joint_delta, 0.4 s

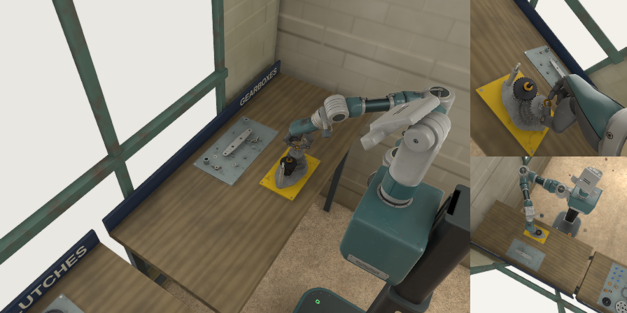R joints 74 93 -77 133 74 -53 25, 414 -273 119, 0 0 -100, 94 34 0, 8, tips 18 30 107, 18 61 109, 6 44 65, -10 43 57, -22 41 52. Torso joints 648. Base. Camera 64 644 1091, 39 -56 -73, -82 -57 0

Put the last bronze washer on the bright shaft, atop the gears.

R487498489498481517506492t500504498i501494497m500500501r500500500l500500500 B500500500
